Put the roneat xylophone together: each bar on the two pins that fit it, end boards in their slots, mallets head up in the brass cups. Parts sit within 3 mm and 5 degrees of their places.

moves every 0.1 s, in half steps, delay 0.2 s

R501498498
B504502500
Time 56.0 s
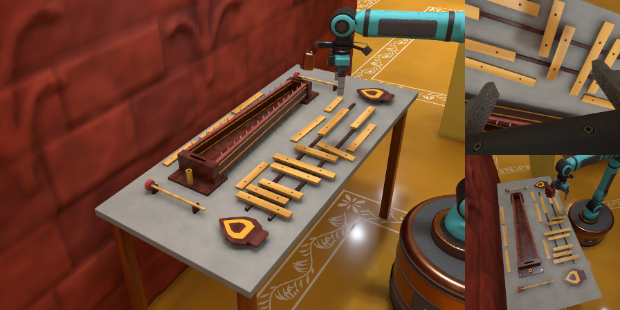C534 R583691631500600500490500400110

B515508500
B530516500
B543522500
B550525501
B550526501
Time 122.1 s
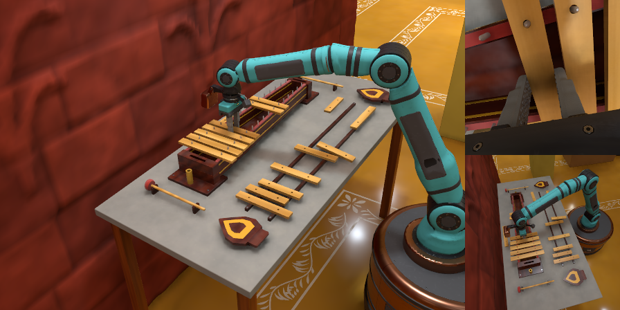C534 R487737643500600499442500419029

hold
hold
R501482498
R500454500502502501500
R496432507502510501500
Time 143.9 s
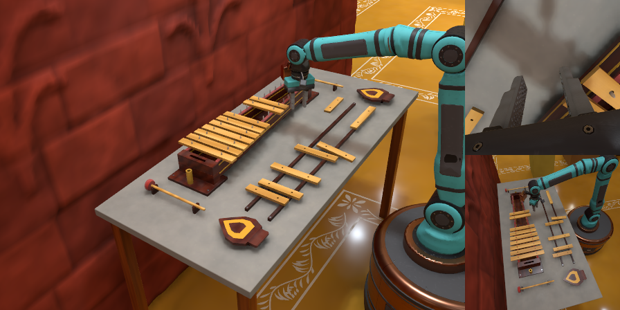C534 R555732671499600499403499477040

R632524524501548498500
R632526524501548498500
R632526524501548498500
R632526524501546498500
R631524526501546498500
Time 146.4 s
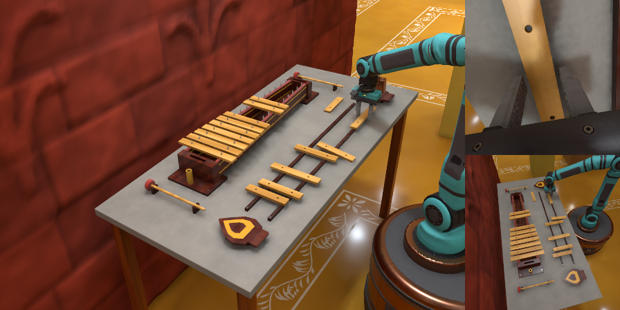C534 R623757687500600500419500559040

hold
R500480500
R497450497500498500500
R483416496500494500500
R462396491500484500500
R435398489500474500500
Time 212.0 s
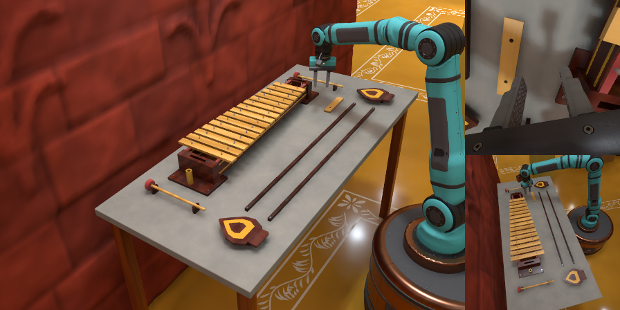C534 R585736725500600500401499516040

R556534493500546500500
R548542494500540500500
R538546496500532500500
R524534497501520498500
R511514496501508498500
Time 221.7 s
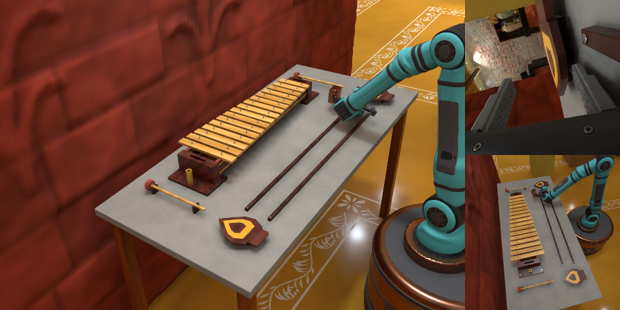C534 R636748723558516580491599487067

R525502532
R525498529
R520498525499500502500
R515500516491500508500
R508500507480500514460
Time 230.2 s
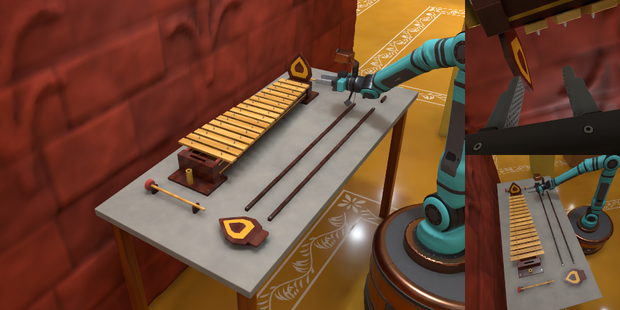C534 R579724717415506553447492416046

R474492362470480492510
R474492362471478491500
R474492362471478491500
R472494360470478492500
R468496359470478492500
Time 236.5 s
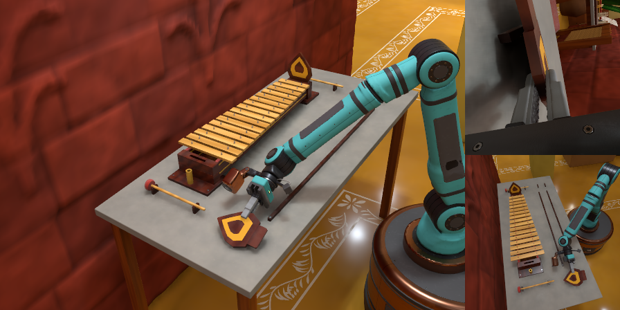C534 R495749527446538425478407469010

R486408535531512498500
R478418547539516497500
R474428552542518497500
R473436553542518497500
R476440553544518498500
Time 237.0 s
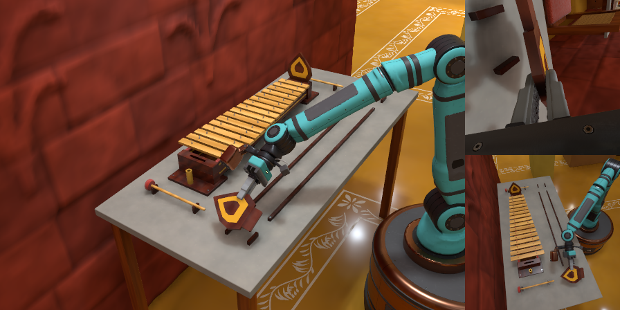C534 R491732534442553438473416453010

R474440554544518498500
R476440556544518501500
R473442559544518501500
R472446560543518502500
R469448563543520505500
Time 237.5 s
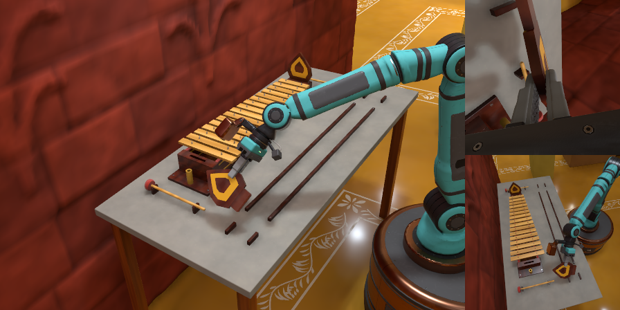C534 R486720546436570467464436432010

R469452563542520507500
R467456566542520510500
R467464569542520512500
R467474569541518517500
R470482566541516520500
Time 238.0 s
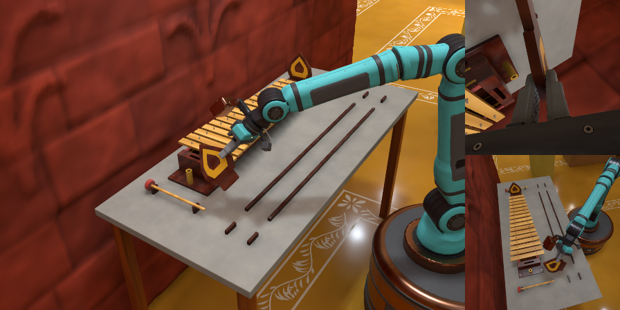C534 R478709559431572500456458421010

R471488562540516521500
R473494559539516523500
R474500554539514525500
R476504553539512525500
R477506551539512525500
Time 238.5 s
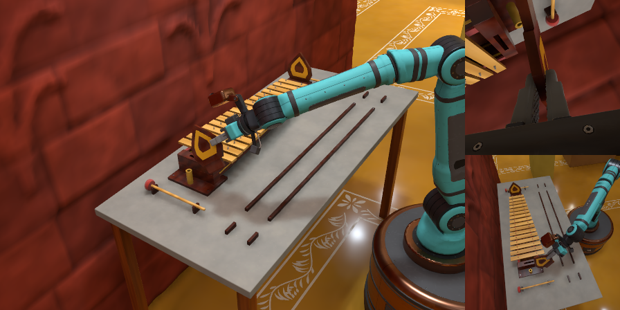C534 R471706573423556529451475417010

R477510551539512525500
R477510549537512527500
R478514547537512527500
R479514546537512527500
R482516542537510527500
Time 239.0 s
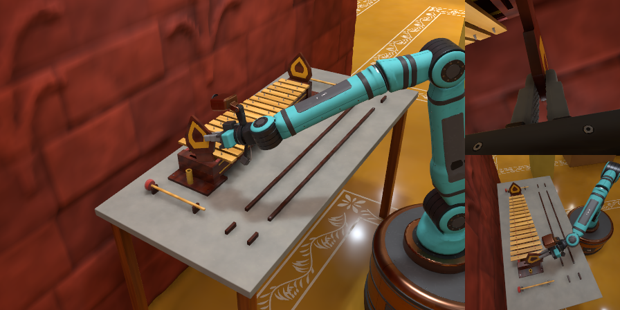C534 R465708584418529549447490416010

R484524534532508525500
R489530525524506518500
R495524515514504512500
hold
hold
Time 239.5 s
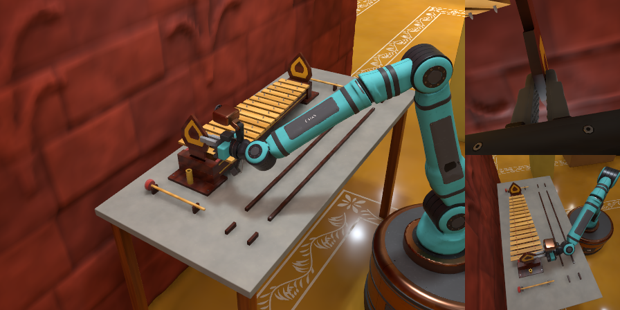C534 R461713592418502558442500418010

hold
R502496501
hold
hold
R503496503
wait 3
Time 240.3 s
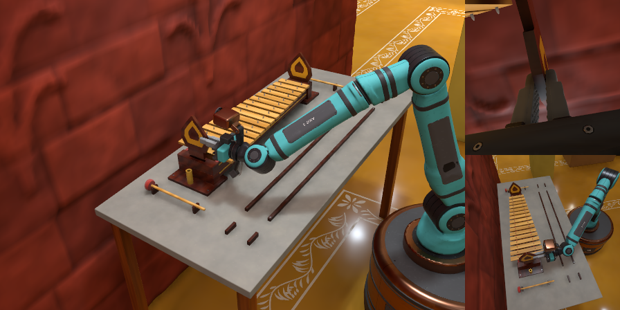C534 R461714593419500558442500419010

R503506503502500501500
R503516503
R503530503
R502534501
R502540501
R502538501
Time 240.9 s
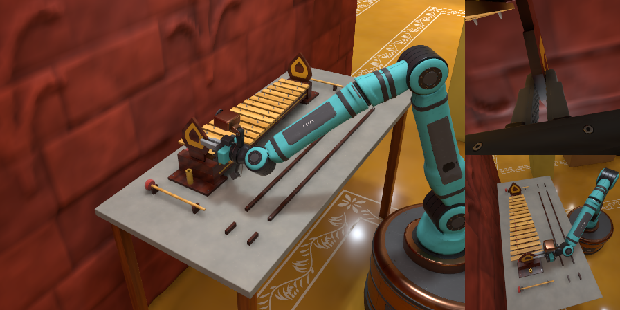C534 R462717593419499558442500419010

R502526501
hold
hold
hold
R503498503500500500516
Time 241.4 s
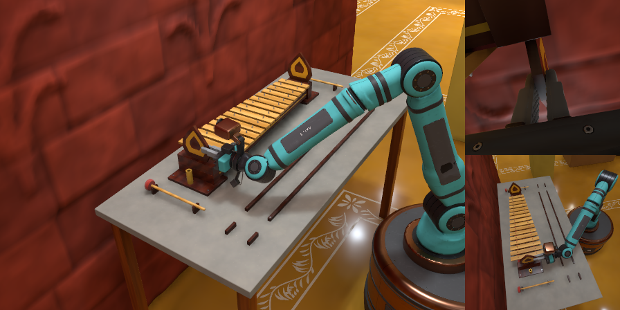C534 R461724593419499558442500419010

hold
hold
hold
R515496489
R542494470
R564492450498500496500
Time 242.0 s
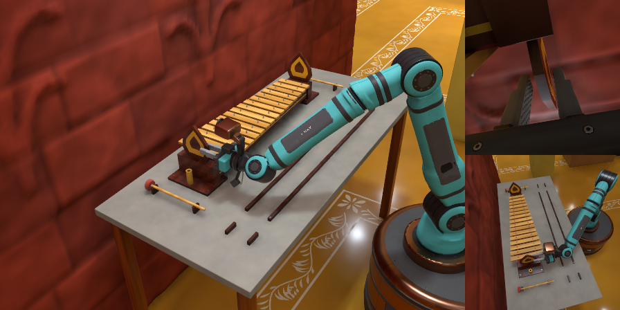C534 R462724593419500558442500419026

R573492436492500491500
R558498436487500481500
R529506445479500472500
R497510461475502465500
R474514472472500462500
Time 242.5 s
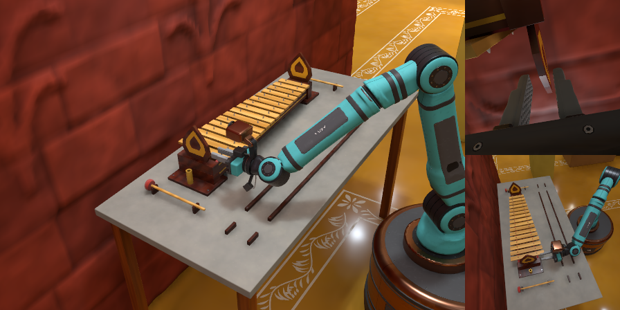C534 R473724583419505558442500419026

R460516482472500462500
R451516490472500462500
R444516494472500462500
R441514494472500462500
R441514494472498462500
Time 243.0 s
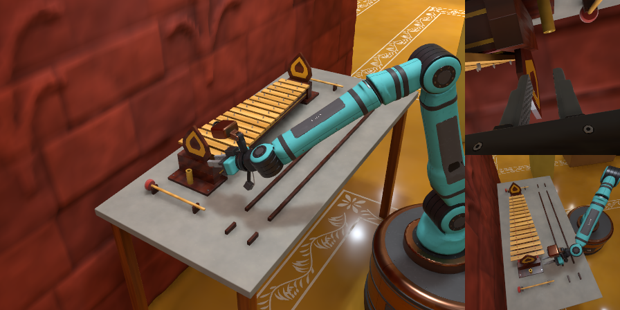C534 R468727577425538555441501419026

R441514494472500462500
R443514496472500462500
R444514494472500462500
R444512494472500462500
R444512494472498462500
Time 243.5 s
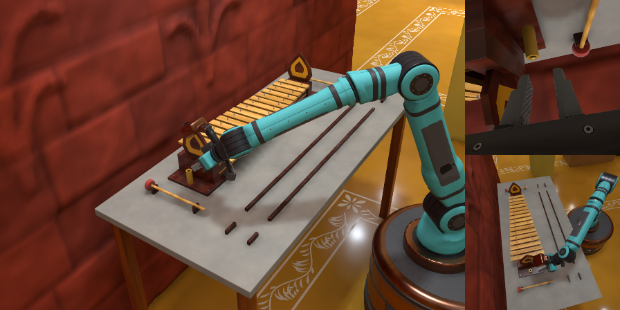C534 R455731575441568543441501419026

R444512491472498462500
R444512494472500462500
R444514494472500462500
R446516493472500462500
R446520493472500462500
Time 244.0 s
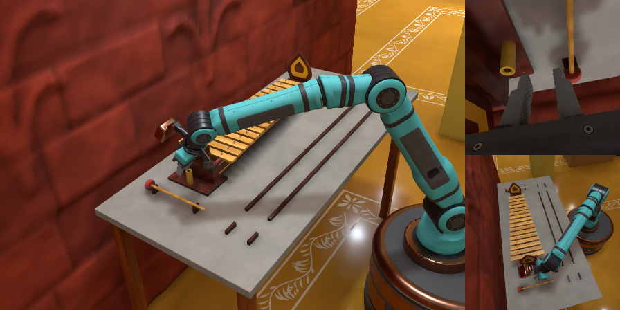C534 R442734574465590526442501419026

R446524493472500462500
R451532495475500468500
R461544496480500475500
R477540499486500483500
hold
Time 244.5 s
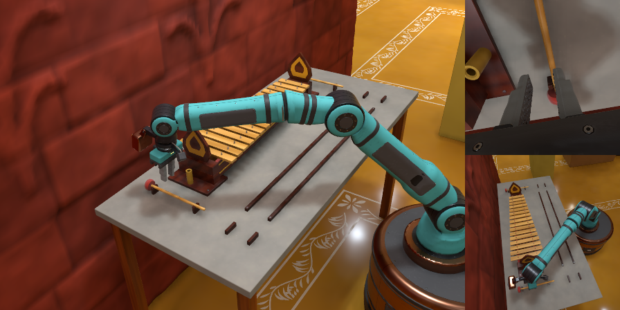C534 R429740572492599506442500419026

hold
R503496500
hold
hold
hold
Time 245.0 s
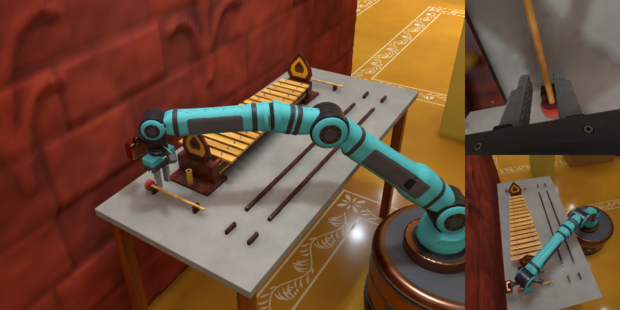C534 R426745571500600500442500419026

R502520501
R500542500500502500500
R500556500
R500548500
R503528500500500500500
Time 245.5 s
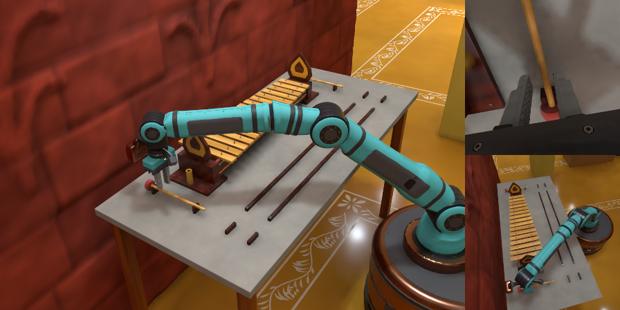C534 R426748571500600500442500419026

hold
hold
hold
R502498501500500500474
hold
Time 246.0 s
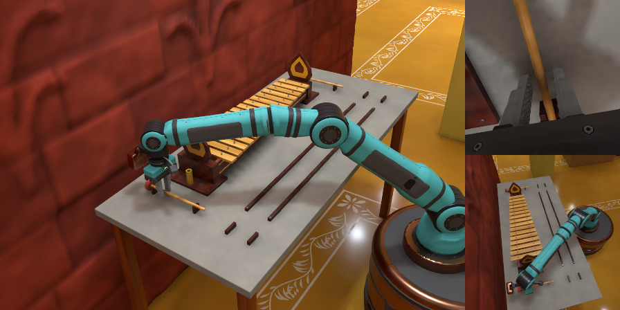C534 R426755571500600500441500419026

hold
hold
R503480500
R503448500
R503408503502500504500
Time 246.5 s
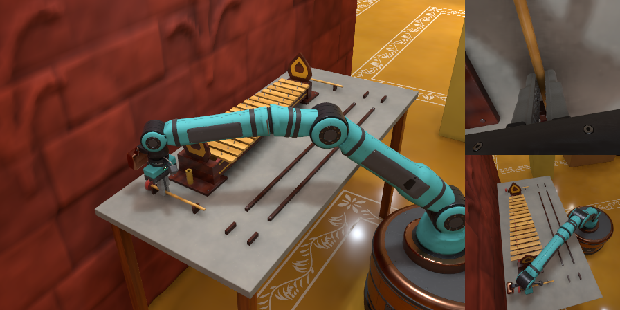C534 R426755571500600500441500419009

R506380505506500508500
R509368511513500516500
R514368515519500524500
R517380517522500532500
R520400520525500535500
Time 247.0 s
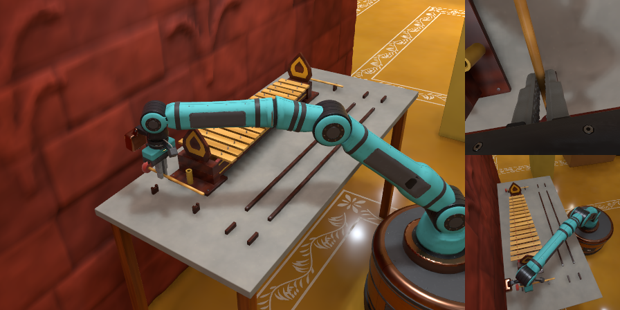C534 R427734572494600505441500419009

R519422521528500538500
R519438521528500538500
R519450521529498540500
R521458521529498540500
R521464521529500540500
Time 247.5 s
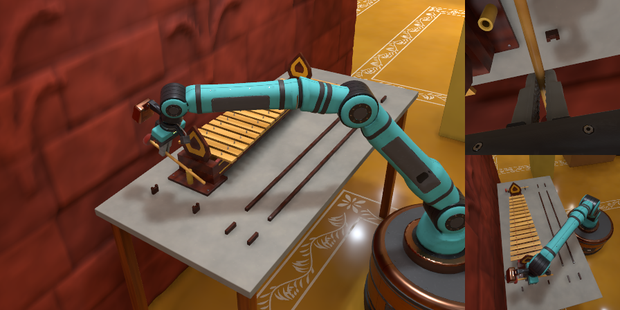C534 R430715576469592524441500419009

R521468521527500539500
R521470521527500539500
R521468521528500538500
R521468518528500538500
R523468517528500538500
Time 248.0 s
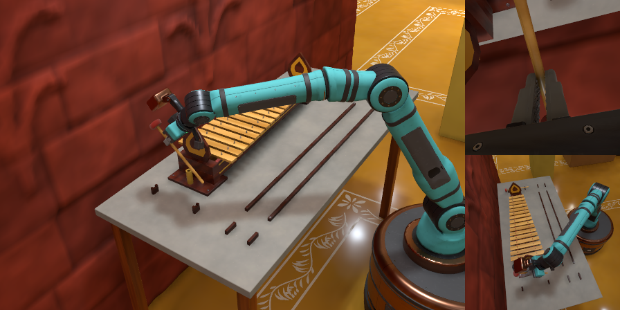C534 R434708581443572541441500419009

R524468518527500539500
R524466518527500539500
R524466518528500538500
R525470517528500538500
R525470517528500538500
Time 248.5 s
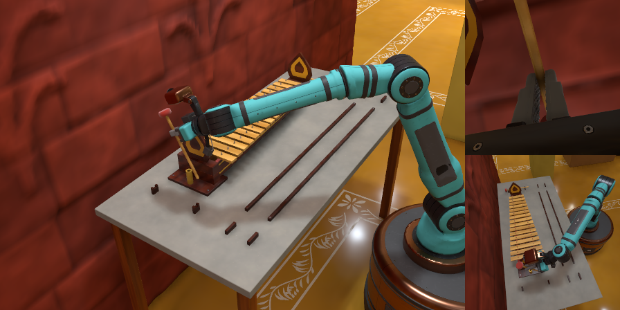C534 R439701585427542553441500419009

R527472515527500539500
R524478512525500535500
R522488511522500530500
R515496507516500522500
R509500505
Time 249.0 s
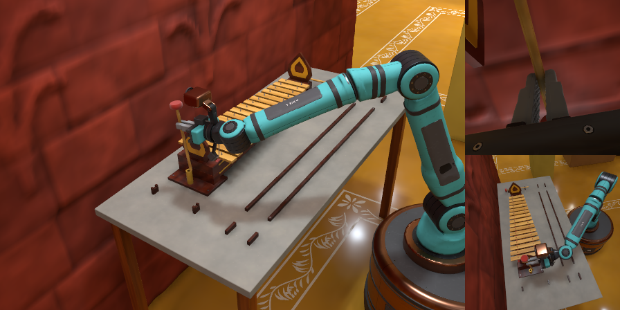C534 R444696588419509558441500419009

R503498503503500505500
hold
hold
hold
R503508503
R503520503
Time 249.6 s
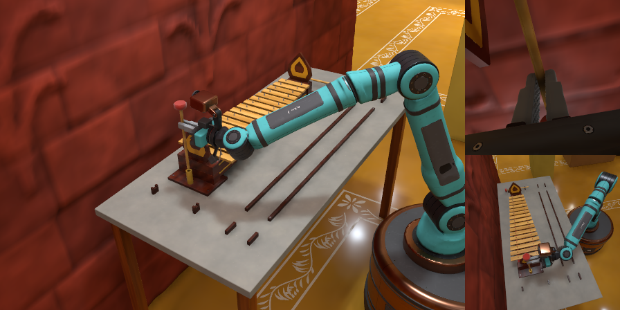C534 R445696588419500559441500419009

R502534501
R501542498
R501548498
R501550498
R500550500
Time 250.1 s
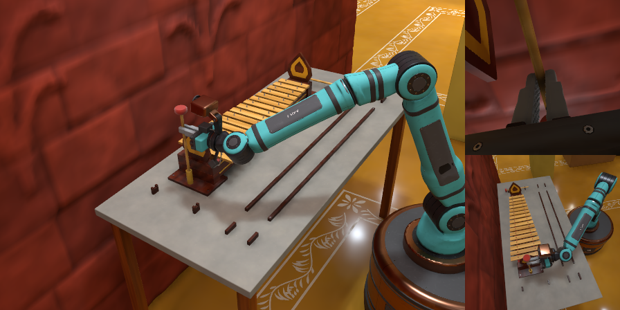C534 R445702589419500559441500419009

R500542500
R500526500
hold
R503500500
hold
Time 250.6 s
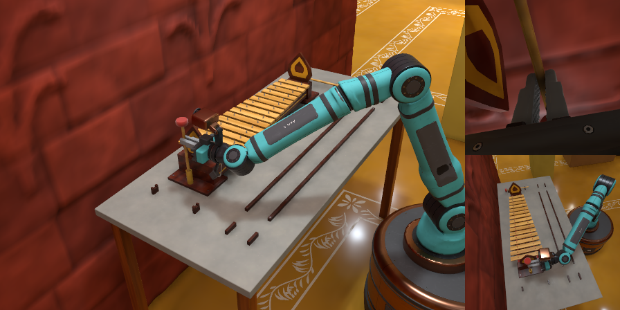C534 R445712588419500559441500419009

hold
R502500501500500500517
hold
hold
hold
R518496492
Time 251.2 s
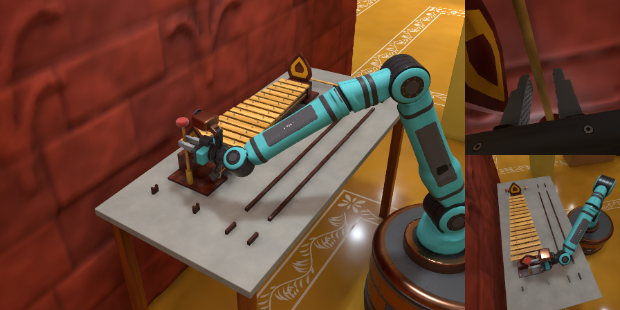C534 R445712588419500559441501419026

R543496471
R579496452498500499500
R608494445497500497500
R628496462495500493500
R637496491491500489500
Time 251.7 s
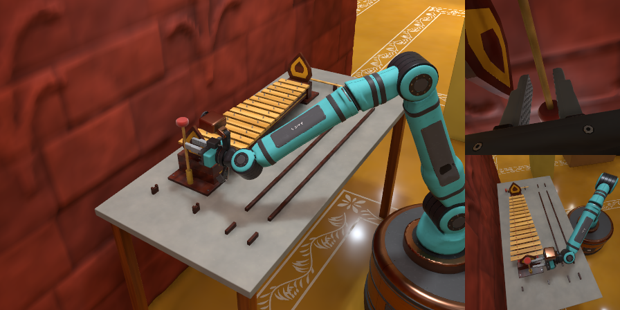C534 R453712583419500559441500419026

R637494528487500484500
R631494560486500480500
R620492585484500478500
R612494597483502477500
R606494604483502477500
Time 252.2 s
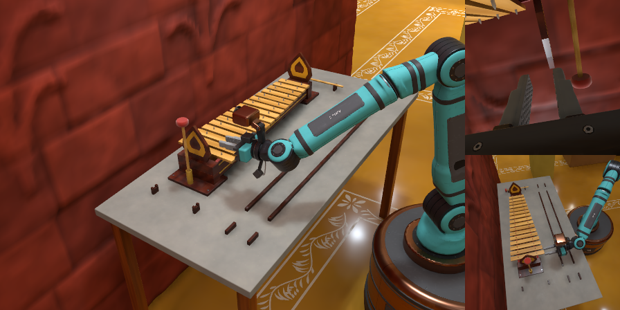C534 R482712585419512558442500419026

R606492604483502477500
R604492606483500477500
R606492604483500477500
R604492606484500476500
R602494606484500476500
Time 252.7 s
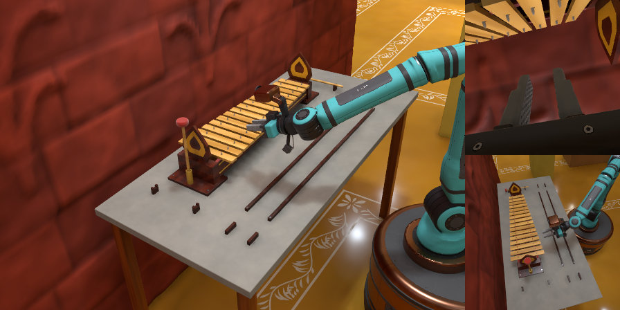C534 R505711608423533555442500419026

R600494607486502477500
R596496606484502478500
R593498606484502478500
R590498607484500478500
R589500611486500477500
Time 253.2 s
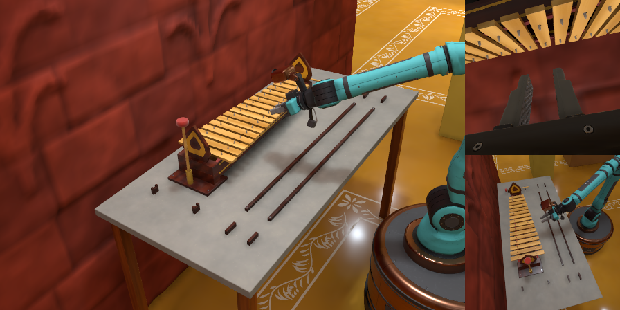C534 R527710631431552550442500419026

R588502613486500477500
R587504617484502476500
R584508620484502476500
R583508621484500476500
R582510623484500476500
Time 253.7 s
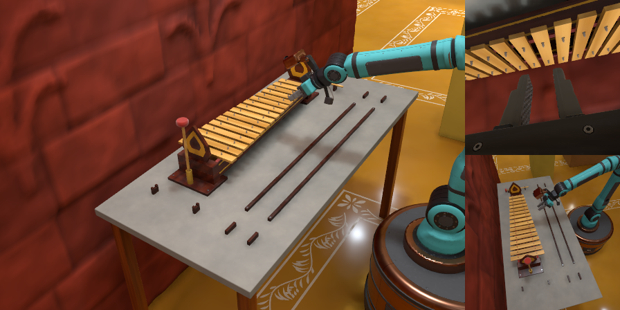C534 R546711656441568543441500419026

R577510625484500476500
R573512626484502476500
R571514627484502476500
R569516628484502476500
R568518630484500476500
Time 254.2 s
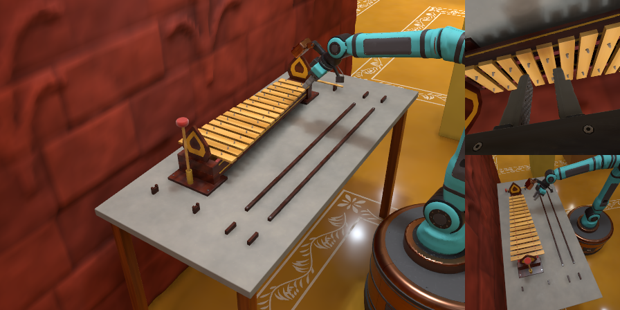C534 R562713684454582533442500419026

R564518631484500476500
R561520632484500476500
R558520632484502476500
R558522632484502476500
R558520632486500477500
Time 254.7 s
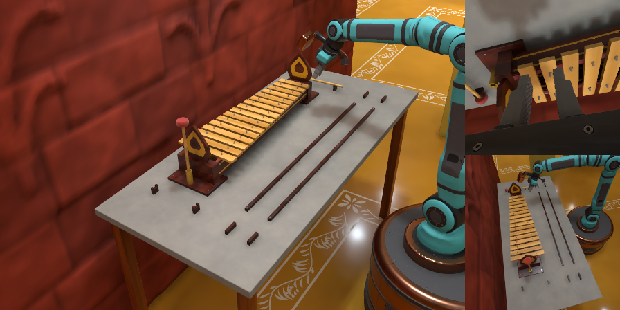C534 R576717713468592522442499419026

R557520630486500477500
R557520630486500477500
R551524631486500477500
R541530633486500477500
R521542632487500478500
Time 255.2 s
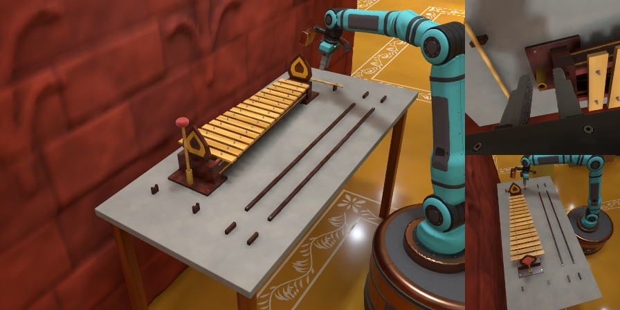C534 R588721742484598510441499419026

R500554626489500482500
R475566615492500485500
R455574601495500490500
R443576588498500493500
R441568568
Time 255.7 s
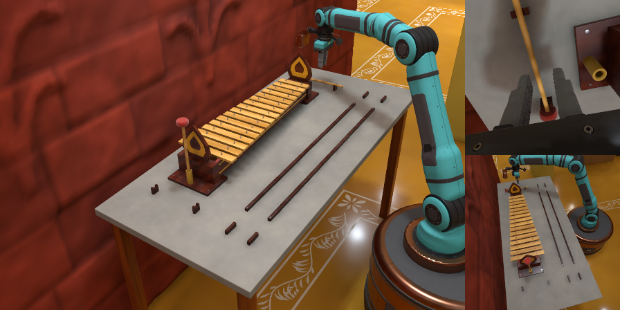C534 R589733770498600501441499419026

R451552548
R470528522500500500500
hold
R500498500
hold
